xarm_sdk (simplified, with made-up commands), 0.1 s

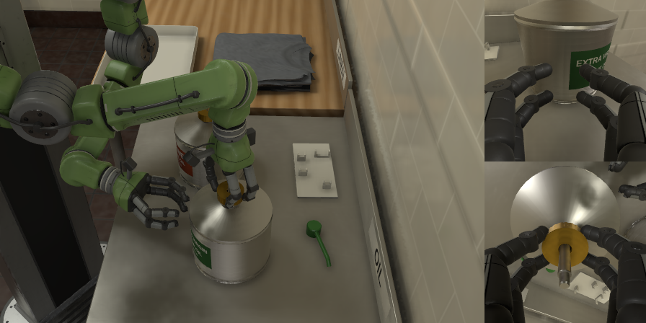R 470 164 198, 0 0 -100, -95 30 0, 34, tips 18 -25 145, 18 25 145, -18 26 145, -18 -26 145. L 349 127 85, 94 29 -17, 30 -95 0, 30, tips 19 23 147, 18 -23 147, -18 -23 146, -18 23 146. Base. Camera 939 -363 938, -47 56 -68, 77 64 0
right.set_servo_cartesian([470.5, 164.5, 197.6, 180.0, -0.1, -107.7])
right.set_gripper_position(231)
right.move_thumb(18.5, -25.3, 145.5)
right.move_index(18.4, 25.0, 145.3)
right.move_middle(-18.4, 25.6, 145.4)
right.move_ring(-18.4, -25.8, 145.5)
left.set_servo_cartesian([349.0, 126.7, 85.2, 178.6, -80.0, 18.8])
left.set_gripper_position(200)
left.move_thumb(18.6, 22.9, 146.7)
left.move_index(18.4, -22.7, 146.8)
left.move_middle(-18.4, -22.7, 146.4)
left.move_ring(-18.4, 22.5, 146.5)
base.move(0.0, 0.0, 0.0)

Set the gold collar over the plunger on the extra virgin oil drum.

right.set_servo_cartesian([471.5, 164.5, 195.1, 180.0, -0.2, -136.7])
right.set_gripper_position(127)
right.move_thumb(17.7, -9.8, 140.5)
right.move_index(21.4, 0.8, 136.3)
right.move_middle(-15.4, 1.4, 136.4)
right.move_ring(-15.4, 0.0, 136.4)
left.set_servo_cartesian([349.6, 126.9, 85.0, 178.9, -80.0, 18.5])
left.set_gripper_position(199)
left.move_thumb(18.6, 22.4, 146.8)
left.move_index(18.4, -22.5, 146.9)
left.move_middle(-18.4, -22.4, 146.5)
left.move_ring(-18.4, 22.8, 146.2)
base.move(0.1, 0.0, 0.0)
